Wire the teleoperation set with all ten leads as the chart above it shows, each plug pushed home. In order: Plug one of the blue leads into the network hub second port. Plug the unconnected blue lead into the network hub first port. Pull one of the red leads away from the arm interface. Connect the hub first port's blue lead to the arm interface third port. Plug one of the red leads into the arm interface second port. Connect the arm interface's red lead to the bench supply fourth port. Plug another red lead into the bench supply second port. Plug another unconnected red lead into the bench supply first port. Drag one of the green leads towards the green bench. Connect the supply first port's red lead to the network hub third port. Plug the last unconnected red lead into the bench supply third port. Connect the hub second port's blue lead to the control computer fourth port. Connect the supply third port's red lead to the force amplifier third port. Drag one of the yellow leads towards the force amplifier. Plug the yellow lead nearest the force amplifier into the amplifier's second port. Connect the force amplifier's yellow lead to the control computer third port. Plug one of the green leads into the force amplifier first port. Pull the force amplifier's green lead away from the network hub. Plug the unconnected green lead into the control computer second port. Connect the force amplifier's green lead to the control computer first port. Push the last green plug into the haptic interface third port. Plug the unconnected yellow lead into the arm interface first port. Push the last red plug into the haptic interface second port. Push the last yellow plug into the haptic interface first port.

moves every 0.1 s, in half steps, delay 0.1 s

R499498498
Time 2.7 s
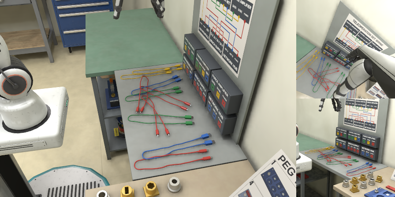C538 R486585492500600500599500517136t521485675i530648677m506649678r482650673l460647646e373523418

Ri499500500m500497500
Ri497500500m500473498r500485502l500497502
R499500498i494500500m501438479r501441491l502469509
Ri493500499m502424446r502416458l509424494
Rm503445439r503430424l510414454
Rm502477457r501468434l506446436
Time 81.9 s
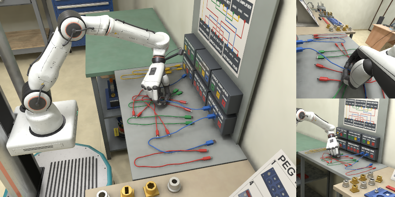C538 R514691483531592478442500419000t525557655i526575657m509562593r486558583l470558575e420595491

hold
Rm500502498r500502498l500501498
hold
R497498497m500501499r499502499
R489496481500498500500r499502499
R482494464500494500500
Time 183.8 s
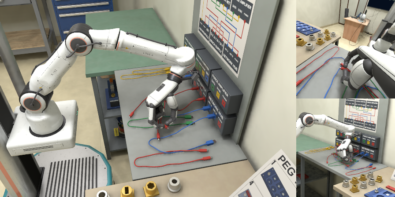C538 R511684438514592464407500463000t524554654i530579656m509565587r485561578l468560571e432602473

R487462521501466502500t504519490i502483489r500500501
R488460527501466502500t504522488i504481488l501500501
R492464532498466501500t505524486i505479486
R496472537498466501500
R502480534501468502500m500499500
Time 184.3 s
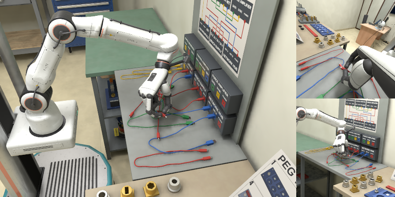C538 R509675445525592470425499434000t524554655i526579656m509565588r486561579l468560572e417591476

R503486533501470502500
R508492538500468500500
R512496549500466500500
R515498559500466500500
R518498568500466500500
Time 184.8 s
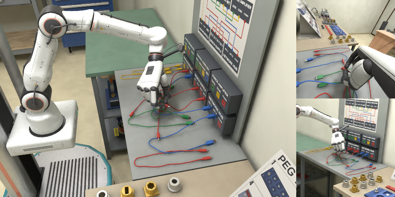C538 R512673458532593479449498414000t524554655i526579656m509564588r486561579l468560572e408586479

R520496572500466500500
R521498569500466500500
R521498569500466500500
R521496569500466500500
R521496569502464499500
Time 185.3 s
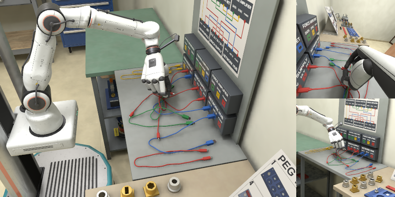C538 R518673478536593489479497402000t524554655i526579656m509564588r486561579l468560572e405585483

R520498567502464499500
R517498560501466497500
R518500551502466499500
R525506544502476499500
R537516541502486499500
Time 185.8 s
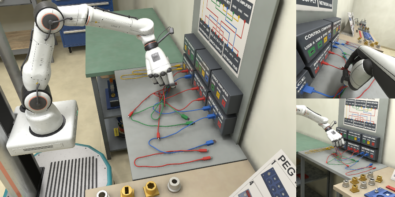C538 R524673496537593501511496401000t524554655i526579656m509564588r486561579l468560572e402585485

R548530531t504522487
R551538517
R533526505t505524487
R510506498
hold
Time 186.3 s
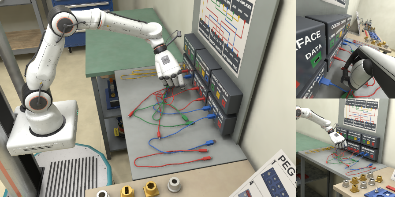C538 R534680502537593502515497401000t524554655i526579656m509564588r486561579l468560572e412590491

Rt504520489i504481488
Rt503516491i503485491m500501498r500501498l500500499
R501500497500498500500t502512494i502489494
R515496500497492508500t503510494i502491494m500501499r500501499
R531494502496488517500m500500501
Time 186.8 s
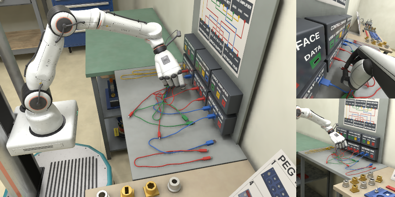C538 R535680502536593503517497401000t524554655i526579657m509565587r486562578l468560571e412590490

R536496502497492514500t503510495r500500501l501500501
R531498502t502512495i502489494
R521498504t502514493i502487492m500499501l501499501
R512498502t502511495i502490495
Rt502510495l501500500
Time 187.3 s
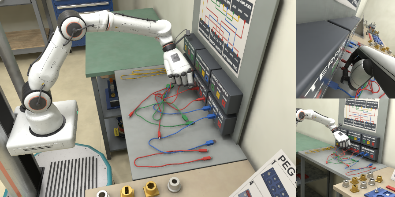C538 R543680503528596503522496402000t524554654i526579656m509564588r486562579l468560572e420596492

hold
hold
hold
R504498500
R509498501
R509498501
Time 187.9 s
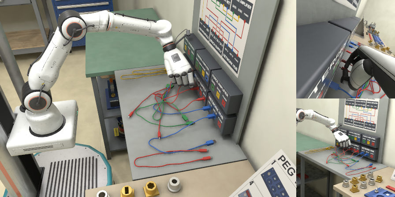C538 R543680503529596503522496402000t525553654i527579656m509564588r486562579l469560572e421596493

R504498500
R504498500t503513494i502488493
Rt503515492i502486491
Rt504518491i503484490
Rt504520489i504482488
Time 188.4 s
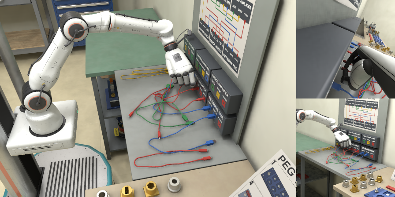C538 R545680504529596503522496402000t524554654i526579656m509564588r486562579l469560572e422597493

Rt505523487i504478485
R503496503501500497500
R504498498502504495500t505523487i504477485
R506500499503506492500
R510500502502506490500
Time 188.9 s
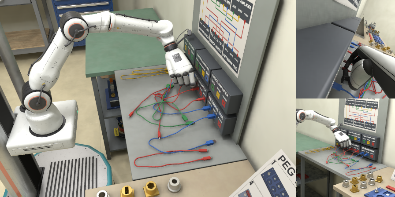C538 R545680504531595503520496402000t523554654i526579656m509564588r486562579l469560572e422597493

R514500503
R516498502
R516498502
R516500502
R511500500
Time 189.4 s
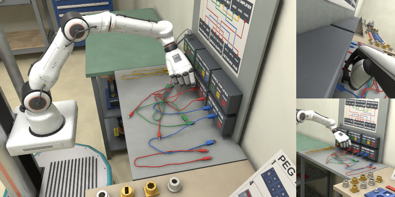C538 R547680505535594503517496402000t522555654i526579657m509564588r486562579l469560572e423598494

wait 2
Rt503512494i502488493
Rt501500500i500499500
R508500499t500499500i500501500
R506500499500500500500t501498500i500502500
Rt501498500i500503500
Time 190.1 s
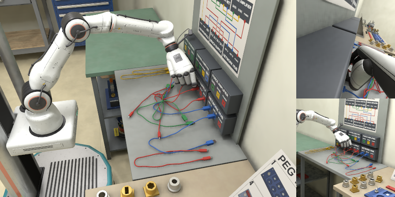C538 R548680505535594503517496402000t521554654i526580657m509564588r486562579l469560572e423598494

Rt501497500i500503500
Rt501495500i499506500m500499506r500498505l501498505
Ri499506501m500499508r500499506l500498504
Rt502497501i499507501m500501510r500497510l501497508
Rt502497501r500499506l500499503
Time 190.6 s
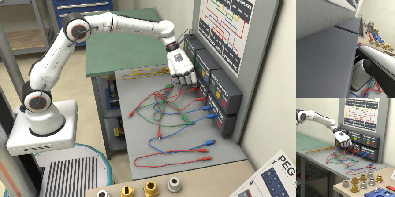C538 R548680505535594502517496402002t523550654i526584655m509563594r486560583l469558575e424599494

R497502497i499504501m499501505r500500503l502497505
Rt501497501i499502501r500500503l501498504
R495502498m500500503l501499505
Ri499500501m500500502l500500502
R492500497i500499501m500500502r500499502l500501502
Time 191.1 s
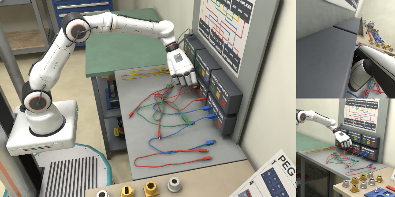C538 R548680505535594502517496402007t525548654i525589656m509564601r486559591l470555583e423598494

R488496497m500499502
R476490495i500498501
R465484493i500498499m500499502r500499501
R457478492t499501500i500498499
R455478491
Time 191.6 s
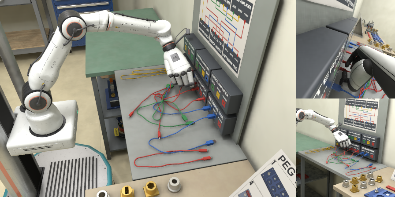C538 R543678504535594503517496402007t525546655i525587658m509562604r486558593l470555585e419595493

R466484491m500500501
R484492494
hold
hold
hold
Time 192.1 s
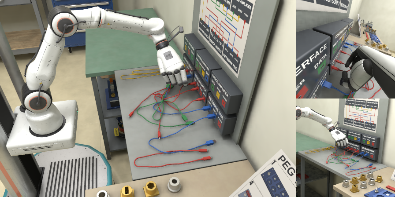C538 R537675502535594503517496402006t524547655i525587657m509562605r486557594l470555585e413591490

R471486488t500501499i500498499
R447476477500502500500t501503498i501496498m500500498r500500498l501500498
R446474466501510497500t500501500i500499500m500500501r499500500l501500500
R458486459502520499500m500500501r500500501
R462492447502528499500l500500501
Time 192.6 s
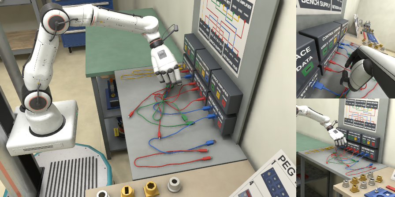C538 R528671498536593502514496401003t525549654i526584656m509562604r486557593l470555584e406586487

R455490437502530499500
R454488433502530499500
R451488432502532499500
R453490431502532499500
R454490433500530500500
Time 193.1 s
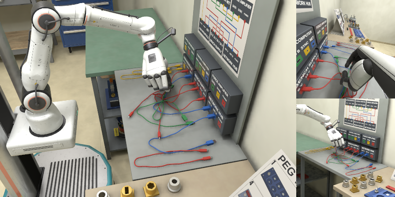C538 R517669481537593494487499401004t524548655i525586657m509561605r486557594l470555585e400583482

R454490433500532500500
R455492437499530498500
R467512453500522500500
R480530474500514500500
R491524489
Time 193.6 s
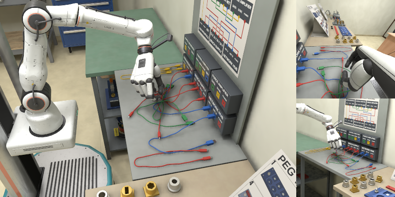C538 R506668464537592486462501407004t524548655i525586657m509561605r486557594l470555585e395581478

hold
hold
R499500498
R496500502500498500500t500501500i500499500
R485502511500486500500i500498500
